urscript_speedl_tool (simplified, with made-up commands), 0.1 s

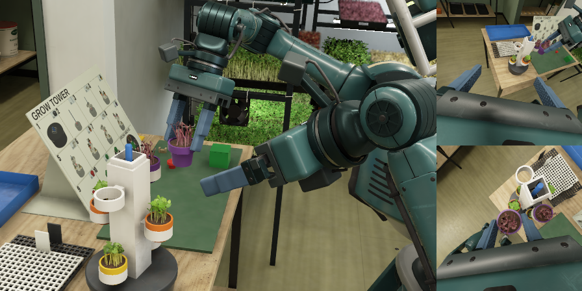R -44 391 881, -25 91 -33, -79 0 61, 49. L 43 298 594, -64 56 52, 63 1 78, 110. Base. Camera 737, 2 41 91, 100 -4 0

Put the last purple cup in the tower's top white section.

right: speedl(in_tool([0.222, 0.008, 0.060, 0.19, 0.03, -0.43]), a=5)
right: rq_move(146)
left: speedl(in_tool([0.000, 0.000, 0.000, 0.00, 0.00, 0.00]), a=5)
left: rq_move(0)
set_base([0.000, 0.000, 0.00])
